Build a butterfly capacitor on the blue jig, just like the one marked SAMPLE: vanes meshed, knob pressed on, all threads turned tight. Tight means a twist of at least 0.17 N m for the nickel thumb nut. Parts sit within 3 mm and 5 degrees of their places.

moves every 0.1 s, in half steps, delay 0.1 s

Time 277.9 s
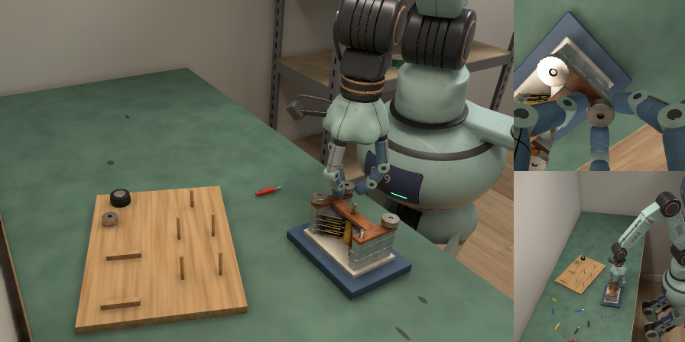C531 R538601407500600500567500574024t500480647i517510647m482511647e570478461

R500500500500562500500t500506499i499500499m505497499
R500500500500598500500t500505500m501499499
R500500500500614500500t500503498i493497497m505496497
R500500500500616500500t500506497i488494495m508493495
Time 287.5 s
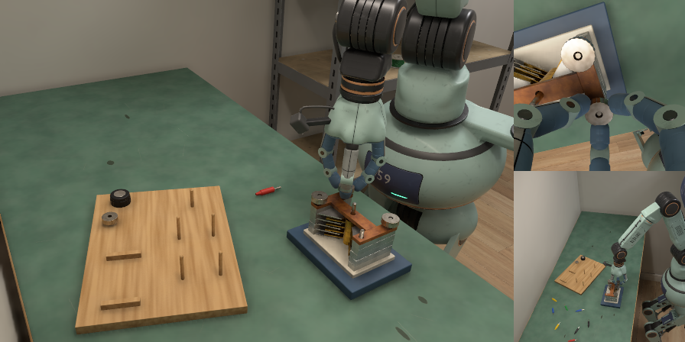C531 R538602408500600501531499595019t500483647i515508647m485509646e570478461

hold
hold
R500498498500496500500t500505498i495496498m505495497
R500496498500490500500t500499500i499500500m501500500
R500496498498484500500t500498500i502501500m498501500
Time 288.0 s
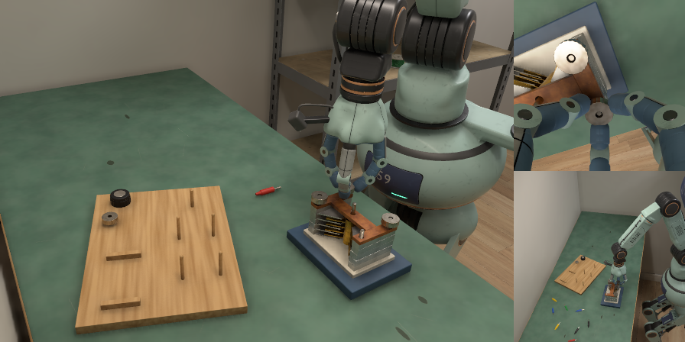C531 R538602408501600501535499594019t500482647i515509647m485509646e570478461

R500498498498472500500t500496500i504502500m496502500
R500500500500438500500t500495500i505502499m495502499
R500500500500402500500i505502499
R500500500500384500500i502501499m498501500
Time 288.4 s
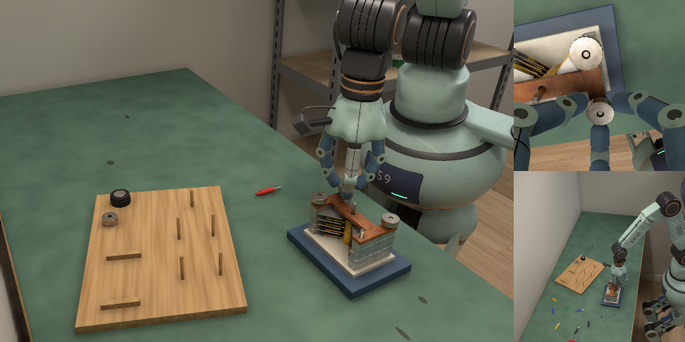C531 R538601407500600500508500600027t500479647i519511647m482511647e570478461

R498500502500382500500
R498500502500384500500
R500500500500380500500
R500500500500380500500
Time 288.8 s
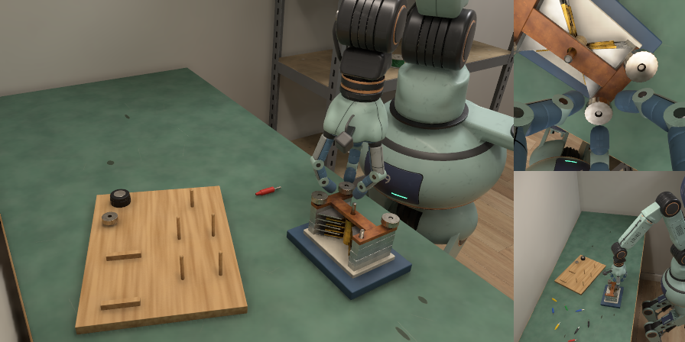C531 R538601408500600500429500570032t500476647i521512646m480512646e570478461

R500500500500380500500
R500500500500384498500
R500500500500384498500
R498500500500382500500
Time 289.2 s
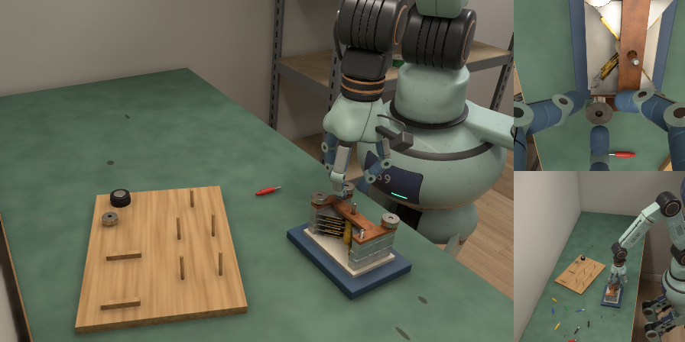C531 R538601408500600500401500487032t500476647i521512646m480512647e570478461

R500500500498382500500
R500500500500384500500
R500500500500382500500
R500500500500380500500
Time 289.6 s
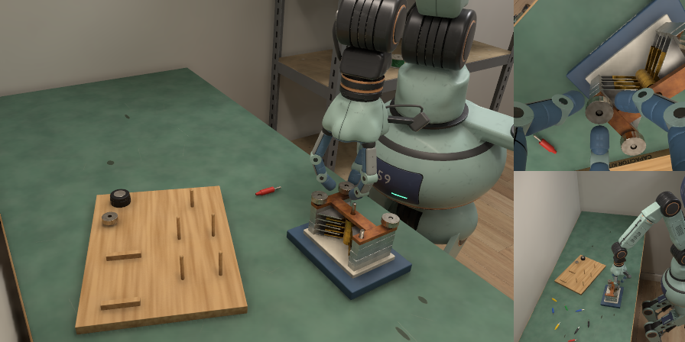C531 R538601408500600500447500415032t500476647i521512646m480512647e570478461

R500500500500382500500
R500500500500384500500
R500500500500384500500
R500500500500382500500
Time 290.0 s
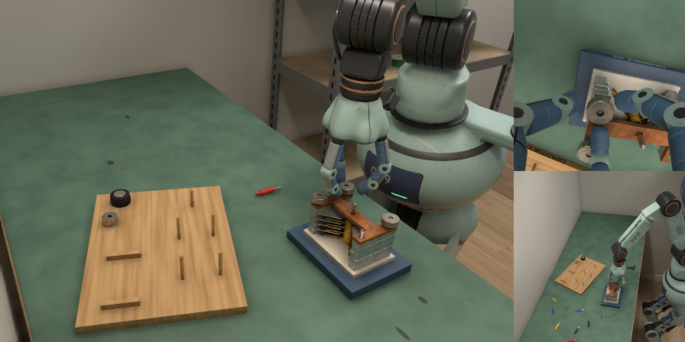C531 R538601408500600500535500406032t500476647i521512646m480512647e570478461

R500500500500384500500
R500500500500382500500
R500500500500380500500
R500500500500380500500
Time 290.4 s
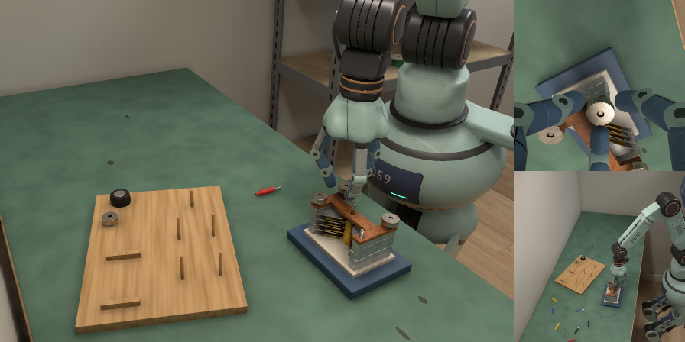C531 R538601408500600500595500467032t500476647i521512646m480512647e570478461

R500500500498382500500
R500502500498382500500
R500504500500390500500
R500502500500430500500
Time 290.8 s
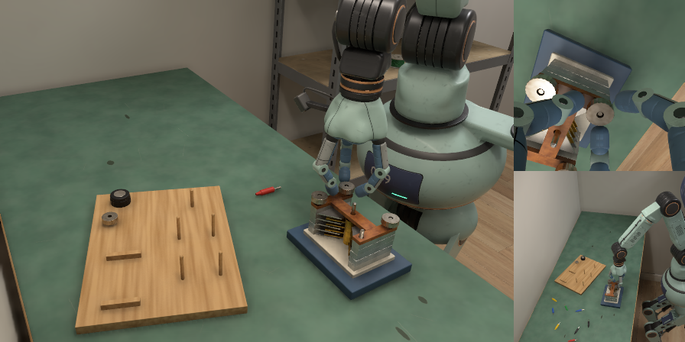C531 R538601408500600500584500554032t500476647i521512646m480512647e570478461

hold
hold
R500500500500500500500
hold
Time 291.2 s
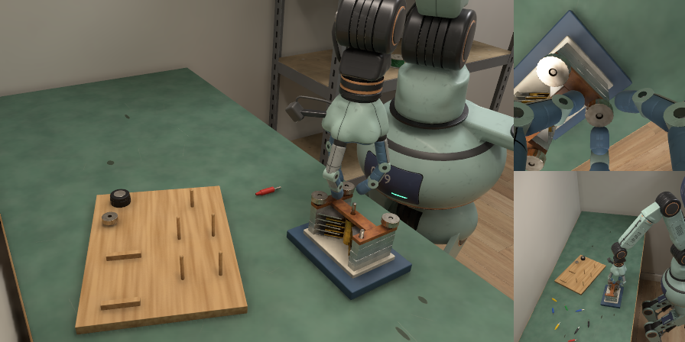C531 R538601408500600500564500577032t500476647i521512646m480512647e570478461

Rt500506500i496498500m504497500
R502502500500504500500
R502502500500510500500t500506500m504497500
R502500500500516500500t500506500i496498500m504497500
R502500500500526500500t500501499i496498500m504498500
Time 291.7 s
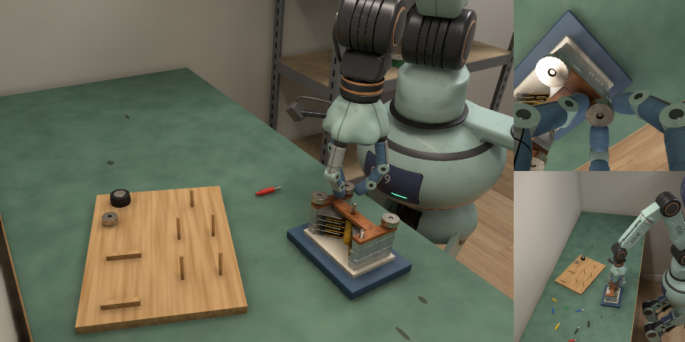C531 R538602407500600500566500575023t500481647i518510646m483510647e570478461

R500500500500558500500t500502499i500499500m501500500
R500500500502590500500t500512494i487493493m513493493
R500500500502604500500t500522488i475487483m524485483
R500500500500608500500t500528483i467483475m531480474
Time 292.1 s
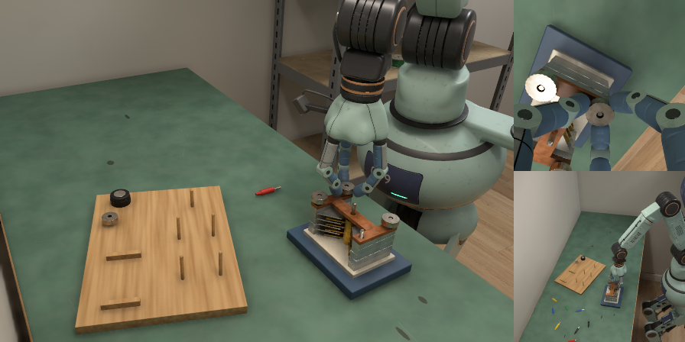C531 R538602407500600500591500541020t500483647i517508647m485510647e570478461

R502500500500608500500i467485476
R502498500500606500500m529479475
R502498498500608500500i468488478m529479476
R502498498500606500500
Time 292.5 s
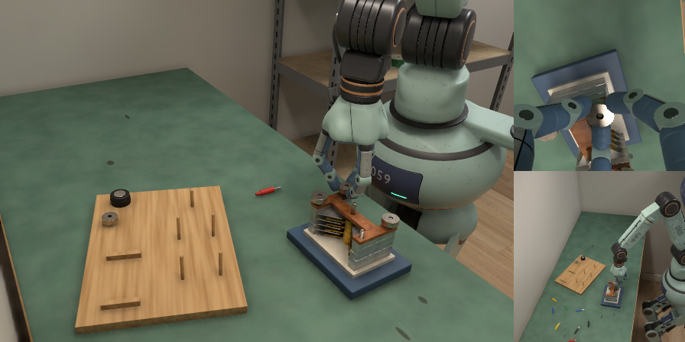C531 R538602408500600500593500462017t500484646i516506645m487510646e570478461

R502498498500608500500
R502498498500606500500
R500498498500606500500
R500498498500608500500i468489478m529479476
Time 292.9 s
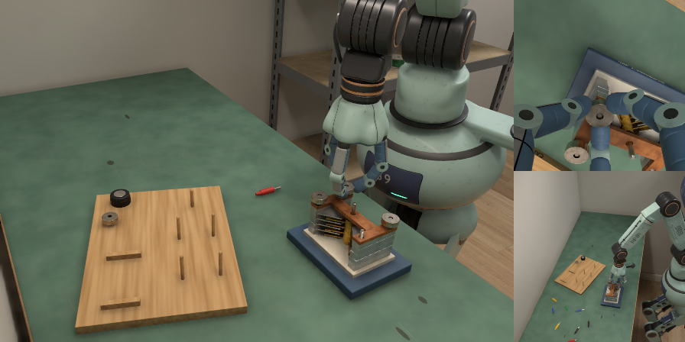C531 R538602408500600500537500407017t500484646i515506645m486509646e570478461

R500498498500608500500
R500498498500606500500
R500498498500606500500
R500498498500604500500
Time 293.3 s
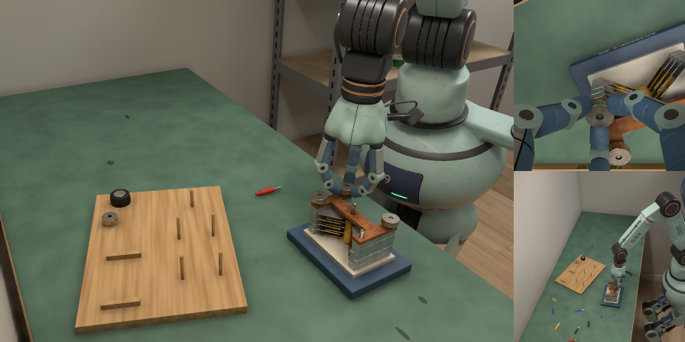C531 R539602408500600501458501409017t500484646i515507645m485509646e570478461

R498498498498588500500
R498498498498568500500
R498498500500558500500
R498498500500558500500
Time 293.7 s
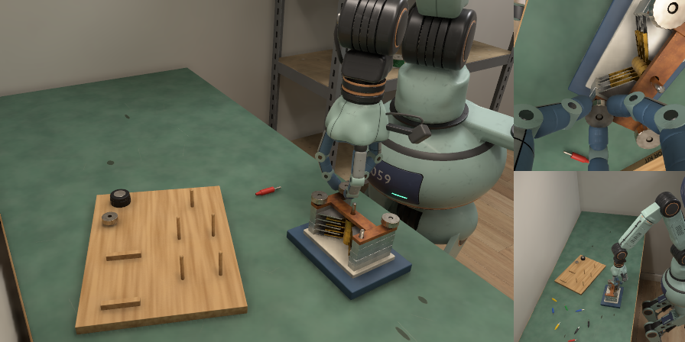C531 R539602407500600500411500454017t500484646i514508645m484508646e570478461

R498498500500554500500
R498498500500556500500
R498498500500556500500
R498498500500558500500
